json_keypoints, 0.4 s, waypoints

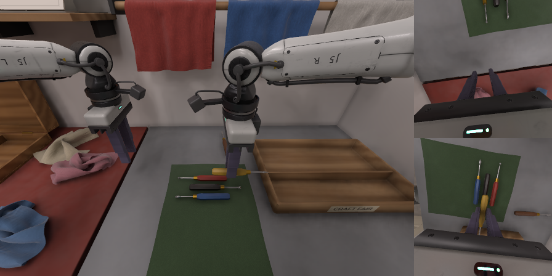R 451 -62 88, 1 0 -100, 100 0 1, 19. L 519 234 81, 0 0 -100, -100 -1 0, 36. Base. Camera 157 0 412, 80 0 -60, 0 -100 0
{"right": {"points": [449.7, -62.3, 208.1, 431.7, -62.5, 87.9, 470.4, -62.3, 88.3]}, "left": {"points": [518.7, 234.4, 201.1, 491.3, 234.1, 81.0, 546.9, 234.4, 81.2]}, "base": [0.0, 0.0, 0.000]}

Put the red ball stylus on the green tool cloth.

{"right": {"points": [440.4, -7.3, 178.4, 423.4, -7.2, 58.3, 458.4, -7.1, 58.5]}, "left": {"points": [518.6, 233.8, 201.2, 491.1, 233.8, 81.1, 546.7, 234.1, 81.3]}, "base": [-0.1, 0.0, 0.000]}
